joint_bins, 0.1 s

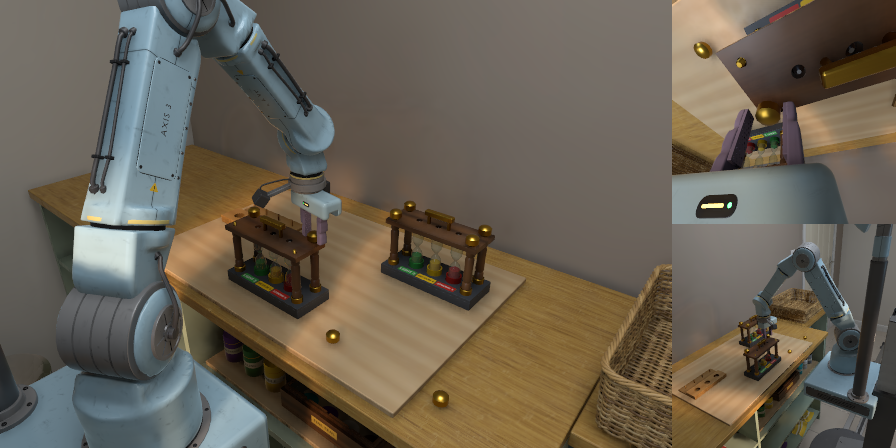R joints -29 24 -21 118 1 47 -3, 475 89 168, -1 0 -100, 17 99 0, 36. Torso joints 571. Base. Camera -135 -514 614, 67 59 -45, 65 -76 -1

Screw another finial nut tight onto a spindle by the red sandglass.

137 126 139 130 120 126 93 128 128 128 128 128
